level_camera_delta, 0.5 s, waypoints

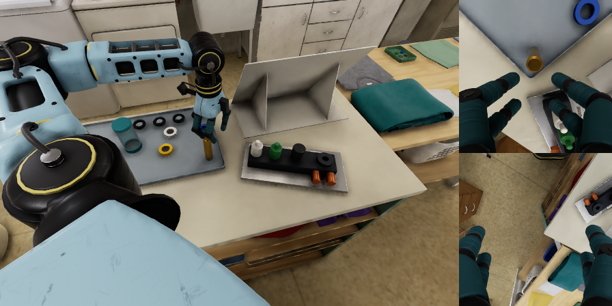R 477 109 132, 0 100 0, -69 0 72, 112, tips 19 -66 131, 19 66 131, -19 66 131, -19 -66 131. L -46 451 431, 1 100 0, 48 -1 88, 35, tips 19 26 131, 19 -26 131, -19 -26 131, -19 26 131. Base. Head 46 52. Camera 597, 0 79 61, 100 0 0

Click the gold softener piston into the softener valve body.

R501500500 L495536501500500501501t500500500i500500500m500500500r500500500 B500500500 E500500
